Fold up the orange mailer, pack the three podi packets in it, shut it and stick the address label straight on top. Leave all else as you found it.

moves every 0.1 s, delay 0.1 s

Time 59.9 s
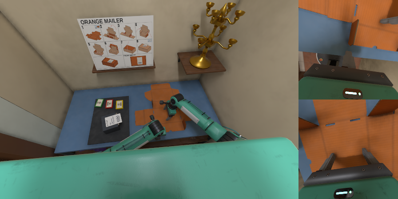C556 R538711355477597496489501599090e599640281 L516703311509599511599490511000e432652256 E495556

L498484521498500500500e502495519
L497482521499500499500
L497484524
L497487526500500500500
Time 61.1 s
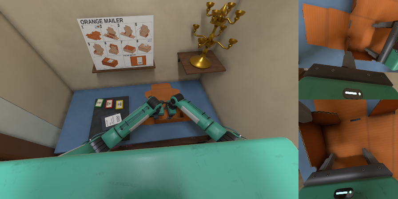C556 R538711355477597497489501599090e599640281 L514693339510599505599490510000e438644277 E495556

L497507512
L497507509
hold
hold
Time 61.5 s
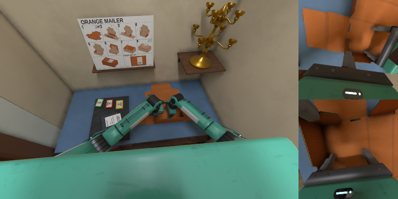C556 R538711355477597497489501599090e599640281 L514694343510599504599490510000e439643279 E495556

hold
hold
L499505498
hold
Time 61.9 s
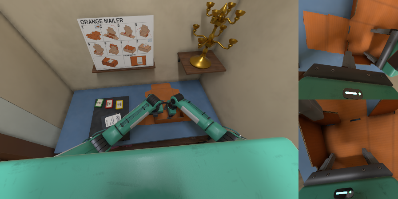C556 R538711354477597497489501599090e599640280 L513694343510599505599490510000e439643279 E495556

hold
L497486510502500500500
L495470524505500500500
L495472541506500501500e500484526
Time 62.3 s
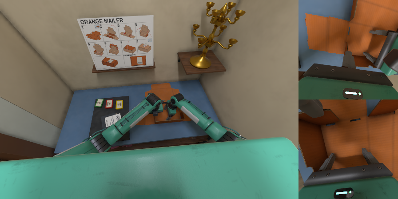C556 R538711355477597497489501599090e599640281 L512690346510599507599490510000e439643279 E495556

L494487551506500501500e505481530
L494497556506500501500e509480529
L494501556507500500500e511480527
L495502556507500500500e513478527
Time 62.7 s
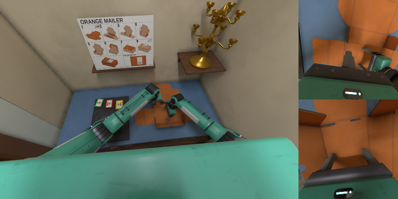C556 R538711354477597497489501599090e599640280 L510685367508598516599490509000e440636290 E495556

L494504557507500500500
L494509554507500501500
L495518549507500501500
L497534530507500500500
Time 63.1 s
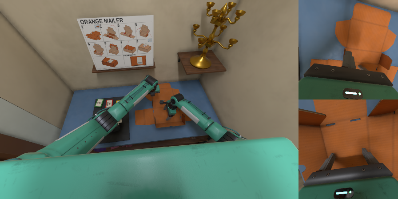C556 R538711354477597497489501599090e599640280 L508688390508597524599490508000e447626301 E495556

L498544511507500500500
L499533500
L499513499
L500502500501500500500
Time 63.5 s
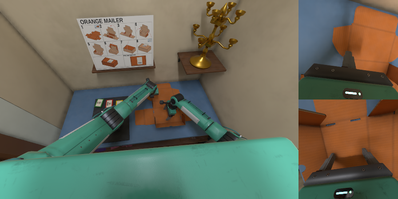C556 R538711354477597497489501599090e599640280 L508701395507595531599490508000e455622303 E495556

L499501499
L500500497
L499501487501500500500
L498500476502500500500
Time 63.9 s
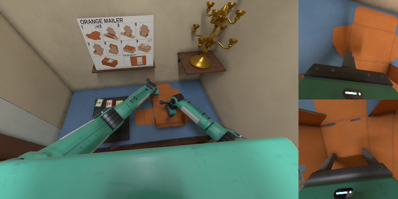C556 R538711354477597496489501599090e599640280 L508701394507595532599490508000e455623303 E495556

L498493475
L499484479501500500500
L501485479501500500500e483511489
L502487477e484510489
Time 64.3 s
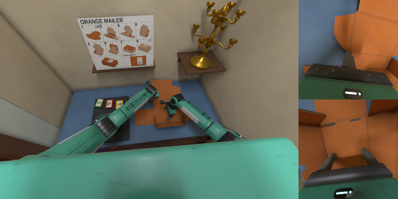C556 R538711354477597496489501599090e599640280 L507697385507594535599490507000e447631296 E495556

L503489474500500500500e487511488
L503494471e489512486
L502498471500500501500
L502502472
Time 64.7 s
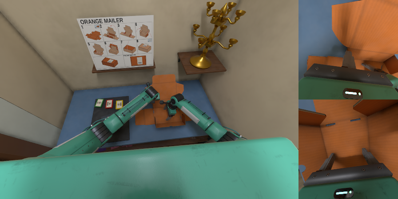C556 R538711354477597497489501599090e599640280 L508691376507593537599490507000e440635291 E495556

L502506472499500500500
L502509473499499500500
L501510479
L500509485
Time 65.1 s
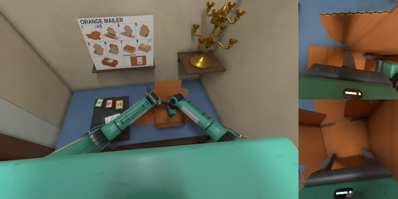C556 R538711354477597497489501599090e599640280 L510692366507592538599490508000e437640284 E495556

L500508490
L500507492
hold
hold
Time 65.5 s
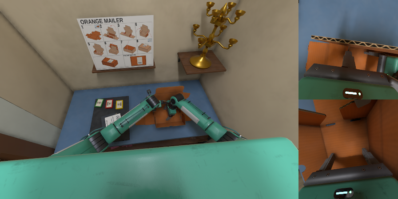C556 R538711354477597496489501599090e599640280 L510693362506592539599490508000e436642281 E495556

hold
R502496496
R505478494501500500515
R512463496501500498500
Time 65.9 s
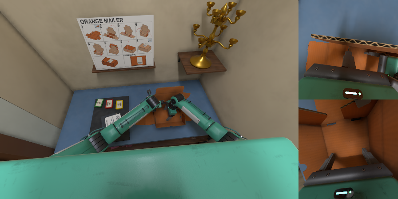C556 R539709353477597496489501599090e600639279 L510693361506592538599490508000e436642280 E495556

R519457497500500494500
R524458498500500492500
R527462498499500491500
R534474497499501491500
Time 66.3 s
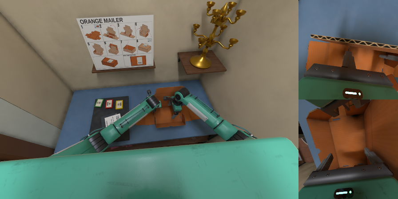C556 R547692352486599497489502599105e608635279 L510693361506592538599490508000e436642280 E495556

R541487494499501491500
R546498491499501491500
R544503491499500492500
R527503494499500495500
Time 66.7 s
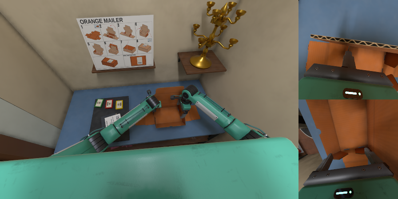C556 R564688350498600496491504599105e618629278 L510693361506592538599490508000e436642280 E495556

hold
hold
hold
hold
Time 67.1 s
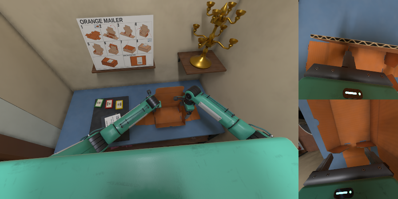C556 R569688349501600495491505599105e621627276 L510693361506592538599490508000e435642280 E495556

R500500499
hold
hold
hold
R499506499
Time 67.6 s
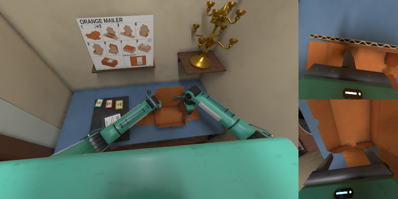C556 R569688349501600495491505599105e621627276 L510693361506592538599490508000e435642280 E495556

R499512499
R499514500
R499511503500500500495
R499509511
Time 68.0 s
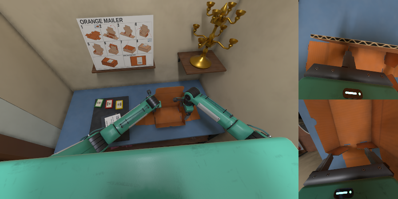C556 R569692349501600494491506599105e620628276 L510693362506592538599490508000e436642280 E495556

R498509519502500500485
R498510519507500500500
R498510514512500501481
R499511508512501501500
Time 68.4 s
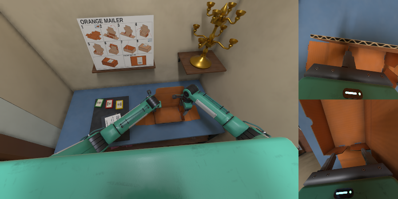C556 R568693356501600499490501600065e618629280 L510693361506592538599490508000e436642280 E495556

R500511506510501501485
R499515506507500501500
R499516511506500500500
R499516512 L500505499
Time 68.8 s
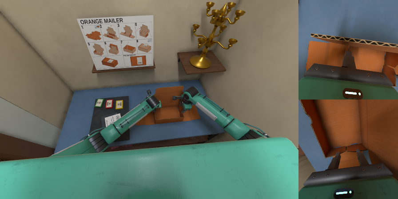C556 R568695359499600506491494599052e618629280 L510693362506592538599490508000e436642281 E495556

hold
hold
hold
L500492500
